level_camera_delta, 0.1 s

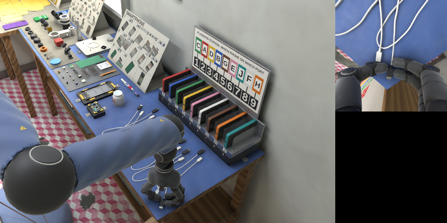R -1 999 651, -1 100 -3, 99 0 -16, 10, tips 0 -19 158, 15 11 159, -15 17 160. Base. Camera 1001, 1 66 75, 100 -1 0

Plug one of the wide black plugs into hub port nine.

R500501500500500500499t500500500i500496500m500501500 B500500500
